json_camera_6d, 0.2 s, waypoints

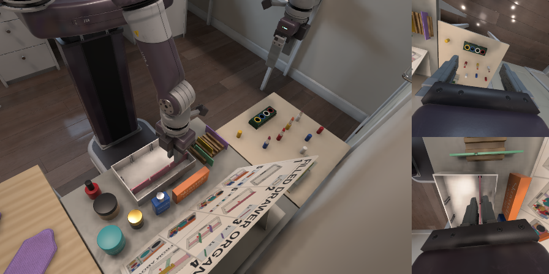R -89 52 672, -12 61 78, 80 53 -29, 14. L 229 -253 732, -11 60 79, 64 -56 52, 94. Base. Camera 645, 12 -60 -79
{"right": {"position": [-0.089, 0.052, 0.672], "rotation": [0.591, -0.592, 0.547, 0.798, 0.527, -0.292], "gripper": 0.014}, "left": {"position": [0.229, -0.253, 0.732], "rotation": [-0.757, -0.567, 0.325, 0.644, -0.561, 0.520], "gripper": 0.094}, "base": [0.000, 0.000, 0.000]}

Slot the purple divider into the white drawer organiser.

{"right": {"position": [-0.061, 0.035, 0.687], "rotation": [0.340, -0.718, 0.607, 0.933, 0.337, -0.124], "gripper": 0.014}, "left": {"position": [0.230, -0.253, 0.732], "rotation": [-0.750, -0.574, 0.328, 0.652, -0.556, 0.516], "gripper": 0.094}, "base": [0.000, 0.001, 0.000]}
